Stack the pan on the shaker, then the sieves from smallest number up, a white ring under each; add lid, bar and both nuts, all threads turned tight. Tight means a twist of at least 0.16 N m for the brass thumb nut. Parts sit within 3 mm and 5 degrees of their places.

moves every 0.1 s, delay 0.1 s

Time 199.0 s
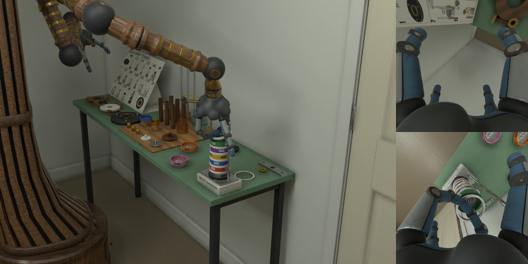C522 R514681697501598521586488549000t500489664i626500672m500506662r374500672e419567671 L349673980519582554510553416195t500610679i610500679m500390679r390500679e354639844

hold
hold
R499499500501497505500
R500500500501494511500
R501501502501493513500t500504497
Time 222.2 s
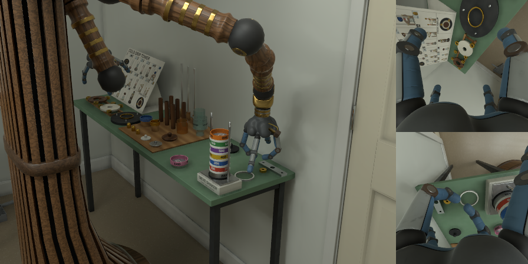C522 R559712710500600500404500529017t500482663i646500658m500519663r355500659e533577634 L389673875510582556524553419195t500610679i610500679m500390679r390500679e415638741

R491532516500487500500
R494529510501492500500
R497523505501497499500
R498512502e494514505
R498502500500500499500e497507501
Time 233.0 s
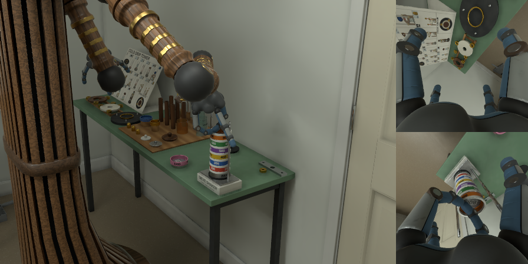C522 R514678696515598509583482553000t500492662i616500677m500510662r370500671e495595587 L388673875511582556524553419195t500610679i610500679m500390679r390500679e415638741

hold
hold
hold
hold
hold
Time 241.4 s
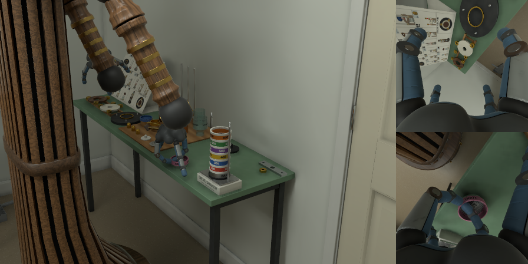C522 R473729742500600500592500540000t500491663i646500657m500510664r359500662e481637641 L388673876511582556524553418195t500610679i610500679m500390679r390500679e415638741

Rt500502497i497500503m500495495r497500497
Rt500505495i493500506m500490491r501500501
Rt500507495i493500506m500489491r505500504
Ri492500506r506500505
Ri492500506r507500505
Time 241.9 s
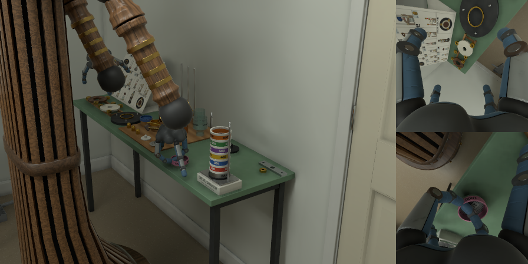C522 R473730742500600500592500540000t500492661i639500664m500509662r365500667e481637641 L388673876511582556524553418195t500610679i610500679m500390679r390500679e415638741

Ri492500506r505500503
Ri492500505r503500502
Ri492500505r505500503
Ri492500505r506500504
Ri492500505r505500503
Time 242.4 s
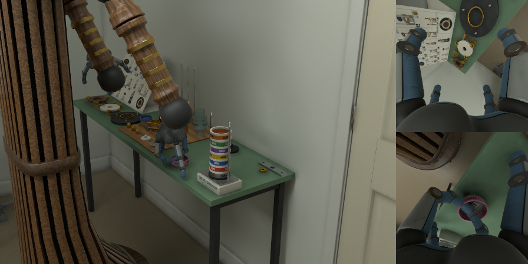C522 R473729742500600500592500540000t500492661i626500672m500509662r373500672e481637641 L388673876511582556524553418195t500610679i610500679m500390679r390500679e415638741

hold
hold
Rr502500501
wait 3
R499497499r502500501
R499494499
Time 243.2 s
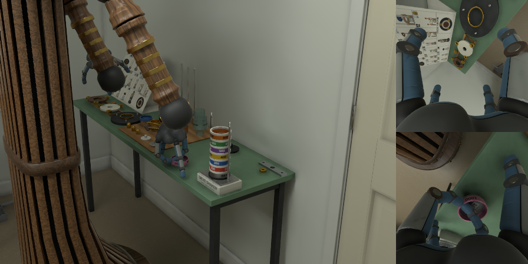C522 R473729742500600500592500540000t500492661i621500676m500509662r377500674e481637640 L388673876511582556524553418195t500610679i610500679m500390679r390500679e415638741

R499491500
R499488500
R499485500
R500484499
R499485499
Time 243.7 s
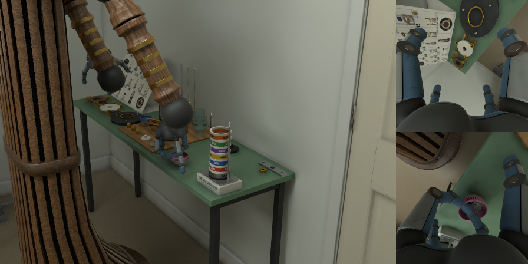C522 R473723742500600500592500540000t500492661i621500676m500509662r379500675e482636639 L388673876511582556524553418195t500610679i610500679m500390679r390500679e415638741

R499488500
hold
hold
R499499499
hold
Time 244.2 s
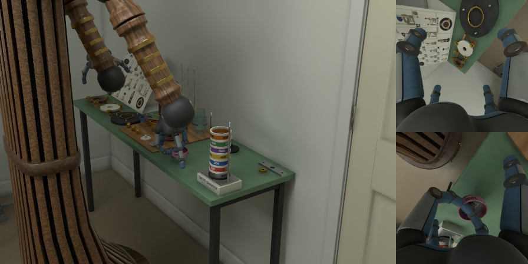C522 R473720742500600500592500540000t500492661i621500676m500509662r379500675e483636639 L388673876511582556524553418195t500610679i610500679m500390679r390500679e415638741

hold
hold
R500488498
R501475495
R503467489
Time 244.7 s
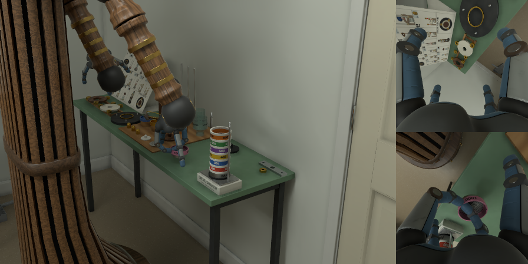C522 R474714741500600500592500540000t500492662i621500676m500509662r379500675e484635638 L388673876511582556524553418195t500610679i610500679m500390679r390500679e415638741

R505463481500499500500
R508462472500498499500
R510462466500498498500
R511464464500498498500
R512465462500497498500
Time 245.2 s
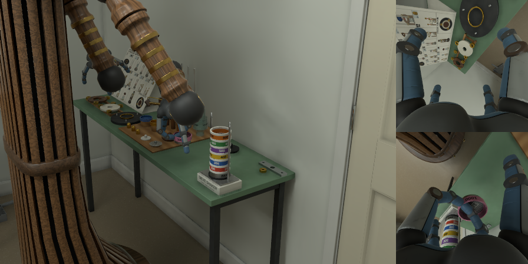C522 R478694726503600502590497542000t500492662i621500676m500509662r379500675e491626622 L388673876511582556524553419195t500610679i610500679m500390679r390500679e415638741

R514466462500497498500
R514467461500498498500
R516469461501498498500
R518470462501497498500
R522472464501497498500
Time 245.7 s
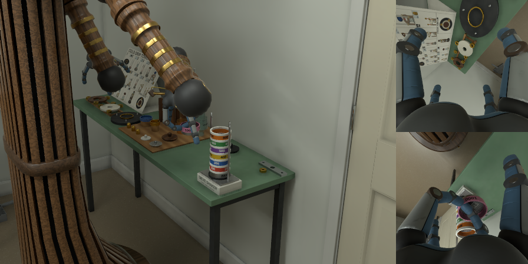C522 R487676705507600504588492547000t500492662i621500676m500509662r379500675e494609599 L388673875511582556524553419195t500610679i610500679m500390679r390500679e415638741

R527476467501497497500
R531482475500497498500
R532488485500497499500
R533495496500498499500
R533500504500499499500
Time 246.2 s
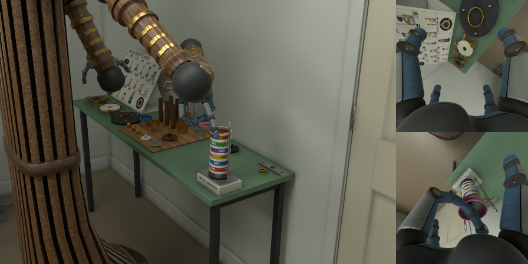C522 R504668693509599506585489551000t500492662i621500676m500509662r379500675e494594585 L388673875511582556524553419195t500610679i610500679m500390679r390500679e415638741

R527503509500499499500
R519504509
R509502506
hold
hold
